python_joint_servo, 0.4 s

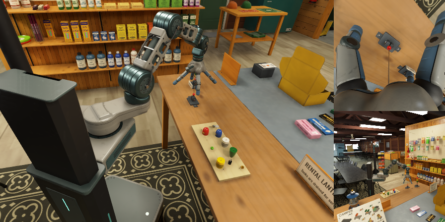R joints 37 -15 38 85 0 57 -47, 607 -269 906, 0 0 -100, 91 42 0, 160, tips 0 -93 157, 124 0 138, 0 92 158, -124 0 138. Torso joints 591. Base. Camera -453 -452 1505, 76 25 -60, 33 -94 2
arm.servo_j([0.651, -0.266, 0.656, 1.489, 0.002, 0.998, -0.824])
arm.gripper.move(0.160)
arm.move_thumb(0.000, -0.093, 0.157)
arm.move_index(0.124, 0.000, 0.138)
arm.move_middle(0.000, 0.092, 0.158)
arm.move_ring(-0.124, 0.000, 0.138)
torso.move(0.591)
base.move(0.000, 0.000, 0.000)

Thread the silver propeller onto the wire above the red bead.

arm.servo_j([0.642, -0.254, 0.591, 1.443, 0.002, 1.109, -0.827])
arm.gripper.move(0.131)
arm.move_thumb(0.000, -0.072, 0.158)
arm.move_middle(0.000, 0.074, 0.157)
arm.move_ring(-0.124, 0.000, 0.139)
